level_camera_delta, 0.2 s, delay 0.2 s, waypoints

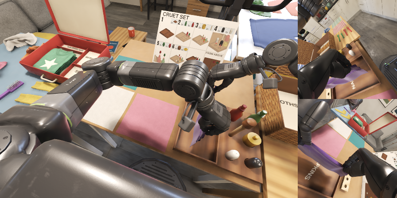R 253 425 321, -1 100 0, -93 0 37, 0, tips 15 38 125, 22 49 125, 4 48 126, -13 47 122, -27 49 109. L 187 424 151, 0 100 0, -93 0 37, 0, tips 14 -43 123, 22 -54 126, 4 -54 124, -13 -48 122, -28 -51 109. Base. Head 20 54. Camera 607, -1 84 55, 100 2 0

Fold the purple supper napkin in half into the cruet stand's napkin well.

R532502487500501500500t502524490i498486494m501493497r500501500l500500500 L532503487500500501500t503485494i498511496m500504498r500500500l500500500 B500501500 E499500
